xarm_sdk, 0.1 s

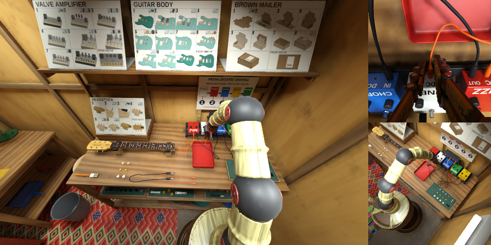R 705 -87 66, 35 -5 -94, 13 99 -1, 15. Base. Camera 59 182 900, 70 -8 -71, -11 -99 0
arm.set_servo_cartesian([705.4, -86.8, 65.5, -179.6, 20.4, 172.6])
arm.set_gripper_position(98)
base.move(0.0, 0.0, 0.0)

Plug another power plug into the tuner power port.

arm.set_servo_cartesian([707.7, -86.6, 67.6, -179.9, 11.8, 172.5])
base.move(-0.1, 0.0, 0.0)
